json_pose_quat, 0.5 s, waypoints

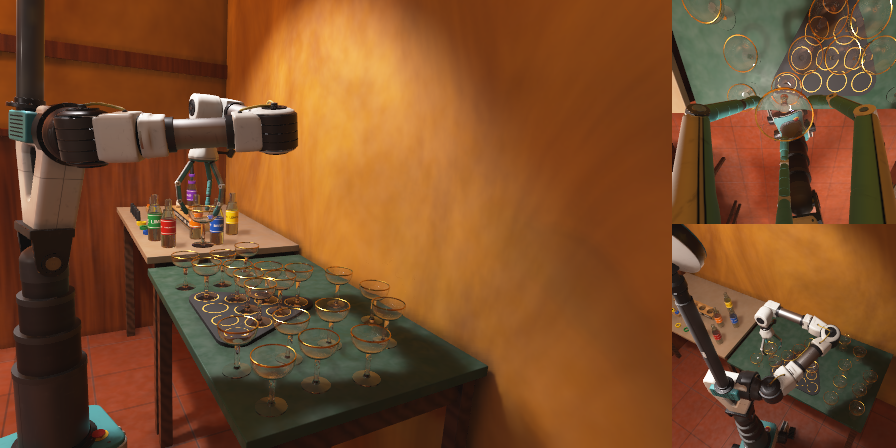R 398 -62 282, 0 1 -100, -73 -68 -1, 80, tips 0 -46 199, 41 24 199, -40 24 199. Base. Camera -309 -1207 534, 74 65 -20, 67 -74 7
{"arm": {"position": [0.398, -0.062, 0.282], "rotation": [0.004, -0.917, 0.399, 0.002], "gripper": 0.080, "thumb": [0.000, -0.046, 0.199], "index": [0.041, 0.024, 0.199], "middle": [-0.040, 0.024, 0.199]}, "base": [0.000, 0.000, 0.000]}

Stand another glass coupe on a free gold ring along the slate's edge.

{"arm": {"position": [0.379, -0.156, 0.250], "rotation": [0.000, -0.917, 0.399, 0.003], "gripper": 0.066, "thumb": [0.000, -0.035, 0.198], "index": [0.027, 0.015, 0.197], "middle": [-0.026, 0.015, 0.197]}}
